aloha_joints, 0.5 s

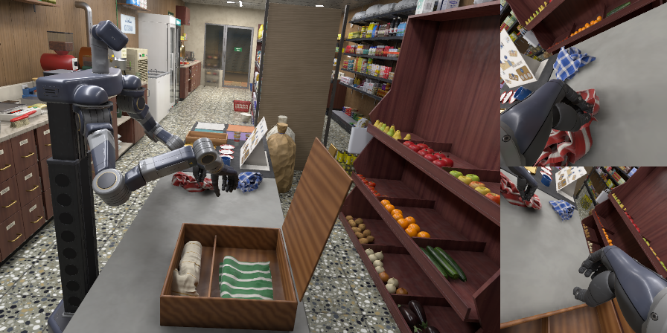R joints 55 62 -62 82 88 -77 -44, 541 -221 223, 7 12 -99, 49 86 14, 29, tips 15 25 124, 21 68 125, 4 68 125, -12 69 122, -27 71 109. L joints 71 48 -117 117 1 -85 89, 415 213 71, 7 -3 -100, -86 -50 -5, 0, tips 14 -41 124, 25 -49 125, 5 -45 124, -12 -47 121, -28 -49 109. Torso joints 630. Base. Camera 584 -1406 745, 4 94 -33, 100 -2 8
[1.245, 0.830, -2.043, 2.041, 0.021, -1.485, 1.554, 0.00, 0.014, -0.041, 0.124, 0.025, -0.049, 0.125, 0.005, -0.045, 0.124, -0.012, -0.047, 0.121, -0.028, -0.049, 0.109, 0.958, 1.081, -1.087, 1.428, 1.535, -1.351, -0.776, 0.30, 0.015, 0.025, 0.124, 0.021, 0.068, 0.125, 0.004, 0.068, 0.125, -0.012, 0.069, 0.122, -0.027, 0.071, 0.109, 0.630, 0.000, 0.000, 0.000]

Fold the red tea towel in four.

[1.255, 0.847, -2.037, 2.092, 0.022, -1.472, 1.535, 0.00, 0.017, -0.061, 0.116, 0.019, -0.036, 0.120, 0.005, -0.041, 0.123, -0.012, -0.047, 0.121, -0.028, -0.049, 0.109, 0.958, 1.081, -1.087, 1.428, 1.535, -1.351, -0.776, 0.30, 0.015, 0.025, 0.124, 0.020, 0.069, 0.125, 0.004, 0.069, 0.125, -0.012, 0.069, 0.122, -0.028, 0.071, 0.109, 0.630, 0.000, 0.000, 0.000]
